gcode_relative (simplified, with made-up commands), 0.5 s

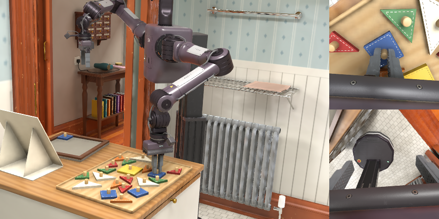R 423 -160 338, -4 3 -100, 10 -99 -4, 110. L 210 548 31, 0 0 -100, 98 21 0, 11. Base. Camera 631 2052 682, -27 -93 -25, -96 27 5

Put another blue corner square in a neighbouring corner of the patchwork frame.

T2 G91 G1 X7.1 Y-16.0 Z43.0 A0.0 B-0.1 C0.4 S0.4
